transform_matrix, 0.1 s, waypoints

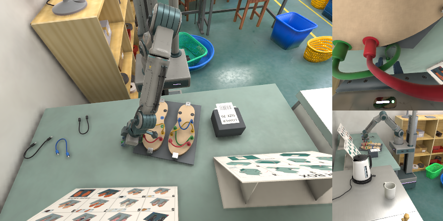R 547 -163 816, -3 -60 -80, 100 -6 1, 26. Camera 884 64 1516, -57 -2 -82, 8 99 -8
matrix: 0.056 0.998 -0.033 0.547 0.800 -0.064 -0.597 -0.163 -0.598 0.007 -0.802 0.816; gripper: 0.026

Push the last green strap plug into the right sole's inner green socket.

matrix: 0.056 0.998 -0.032 0.547 0.800 -0.064 -0.597 -0.163 -0.597 0.008 -0.802 0.816; gripper: 0.000
